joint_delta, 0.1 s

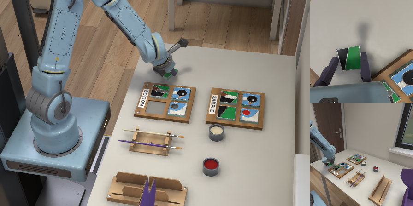R joints -64 20 -38 133 79 30 65, 406 265 20, 26 44 -86, 86 -51 0, 57. Torso joints 356. Camera 672 -1070 1193, -17 70 -70, 98 21 -3

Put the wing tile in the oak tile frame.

R493484493496460496540492
